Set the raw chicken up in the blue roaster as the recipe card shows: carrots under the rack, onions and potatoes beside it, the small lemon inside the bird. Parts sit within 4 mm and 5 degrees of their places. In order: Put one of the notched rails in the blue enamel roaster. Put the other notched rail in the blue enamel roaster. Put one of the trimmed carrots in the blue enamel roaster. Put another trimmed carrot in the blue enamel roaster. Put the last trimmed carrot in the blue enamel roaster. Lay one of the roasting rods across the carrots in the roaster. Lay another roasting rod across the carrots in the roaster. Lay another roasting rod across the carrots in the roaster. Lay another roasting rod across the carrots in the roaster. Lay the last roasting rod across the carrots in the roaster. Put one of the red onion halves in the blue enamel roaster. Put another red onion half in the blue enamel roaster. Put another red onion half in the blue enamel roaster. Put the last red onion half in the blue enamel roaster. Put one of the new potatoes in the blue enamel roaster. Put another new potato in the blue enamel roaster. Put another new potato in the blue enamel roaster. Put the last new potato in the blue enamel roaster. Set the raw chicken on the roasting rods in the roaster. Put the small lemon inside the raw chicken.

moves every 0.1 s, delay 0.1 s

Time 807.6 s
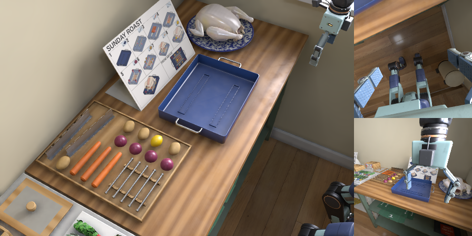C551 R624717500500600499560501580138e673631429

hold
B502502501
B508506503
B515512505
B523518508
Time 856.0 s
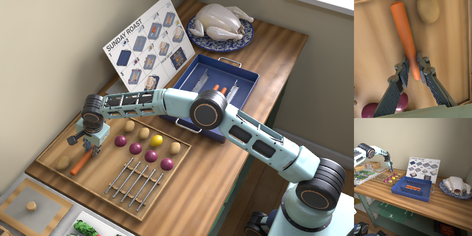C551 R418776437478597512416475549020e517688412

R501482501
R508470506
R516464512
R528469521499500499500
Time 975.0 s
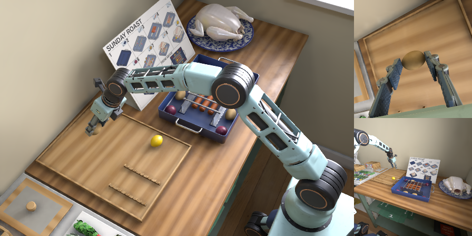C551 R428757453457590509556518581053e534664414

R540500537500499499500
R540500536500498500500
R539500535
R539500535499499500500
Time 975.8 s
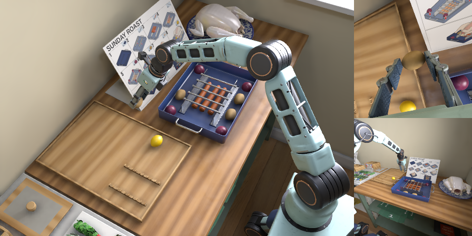C551 R463757485457590507552518583053e558660431

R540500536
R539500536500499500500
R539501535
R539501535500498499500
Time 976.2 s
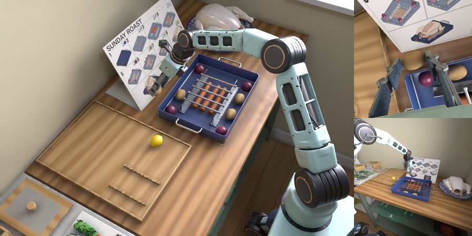C551 R481757501456590506550518584053e569662438

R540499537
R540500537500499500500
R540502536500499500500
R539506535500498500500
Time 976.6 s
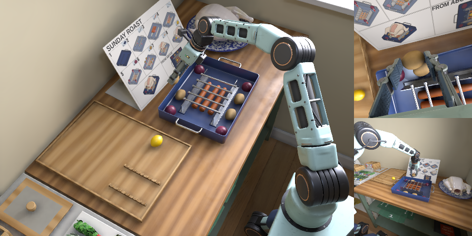C551 R498757517457590505548518586051e577668445

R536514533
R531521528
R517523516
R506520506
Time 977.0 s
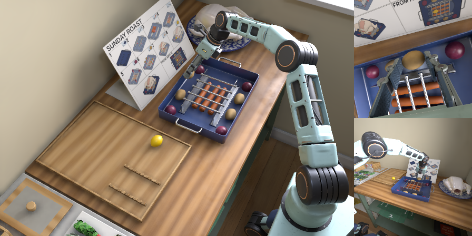C551 R511764528456590504547519586051e582676450

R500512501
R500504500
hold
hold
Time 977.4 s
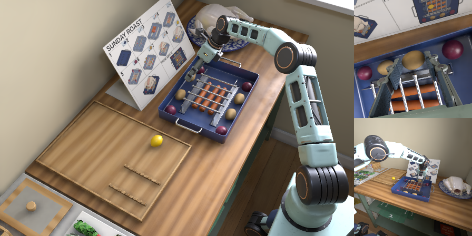C551 R511768529456590505547518586051e582679452

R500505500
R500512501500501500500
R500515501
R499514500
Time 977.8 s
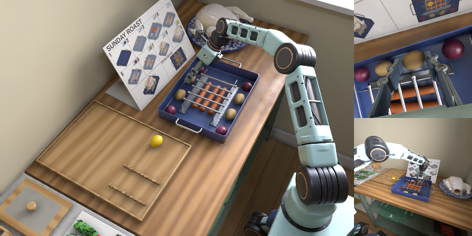C551 R511772529457590505548518586051e582680452

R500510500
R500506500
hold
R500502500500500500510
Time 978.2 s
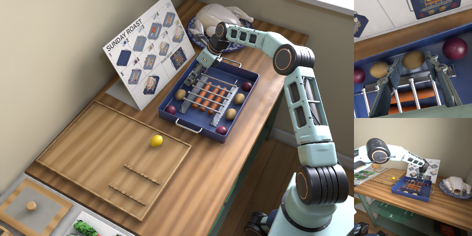C551 R511775529456590505548518586051e582682453

hold
hold
R500500500
hold
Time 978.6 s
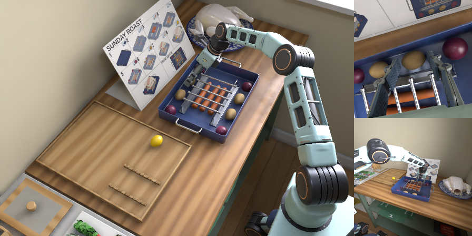C551 R511776529456590505548518586062e582682453

hold
hold
R500487500e503495498
R500472500e504489495
R500458500
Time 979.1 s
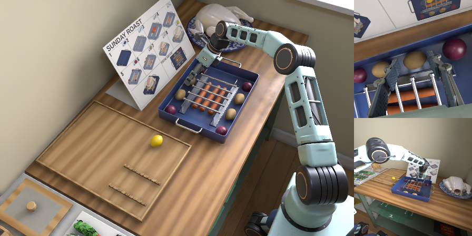C551 R511770529456590505548518586061e583680452

R500451501500500500512
R499450509503500502500
R498456520506501504539
R497471534509501507500
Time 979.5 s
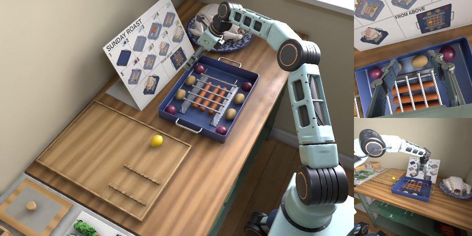C551 R511749533454588510548516586080e583674449

R495483546513501509540
R495495551515501510534
R495499548515501510530
R497503537511501508500
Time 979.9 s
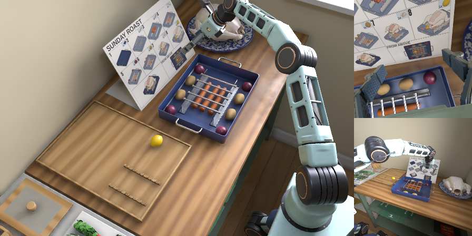C551 R509744551444579525548506588128e583681452

R498504524507501505500
R498503512504501503500
hold
R500500500501500500500
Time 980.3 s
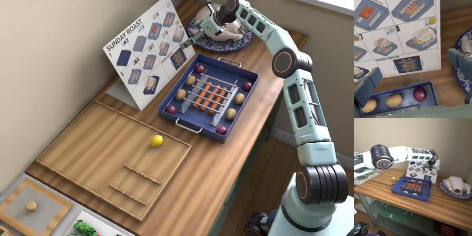C551 R509745560439573533548501588138e583689456

R500500500
hold
hold
B500498500
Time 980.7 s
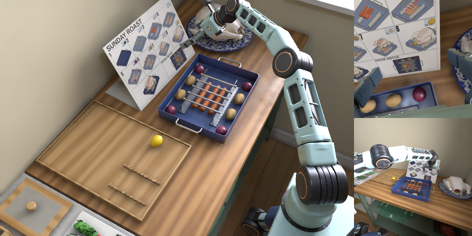C551 R509745560439572533548501588138e583689456

B500494500
B500489500
B500485500
B500481500
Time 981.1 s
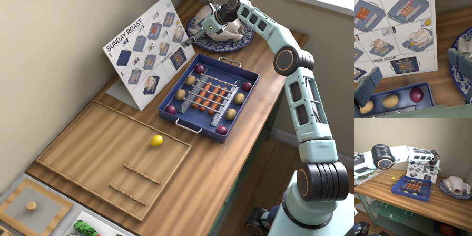C551 R511745564439573533548501588138e585689459

B500477500
B500473500
B500471500
B500469500
